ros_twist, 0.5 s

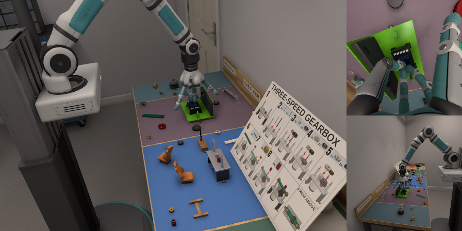R 550 115 67, -1 0 -100, -31 95 0, 3, tips 0 -9 143, 109 -35 133, 7 7 143, -7 8 143, -109 -35 133. Base. Camera 313 -1048 709, 10 85 -52, 98 -18 -11

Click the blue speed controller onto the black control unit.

twist: {linear: {x: -0.005, y: 0.000, z: -0.022}, angular: {x: 0.00, y: 0.00, z: 0.00}}
gripper: {position: 0.004}
thumb: {thumb_x: 0.000, thumb_y: 0.001, thumb_z: 0.001}
index: {index_x: -0.006, index_y: 0.002, index_z: 0.004}
middle: {middle_x: 0.001, middle_y: -0.002, middle_z: 0.000}
ring: {ring_x: 0.003, ring_y: -0.002, ring_z: 0.000}
little: {little_x: 0.009, little_y: 0.002, little_z: 0.007}
cmd_vel: {linear: {x: 0.000, y: 0.000}, angular: {z: 0.000}}
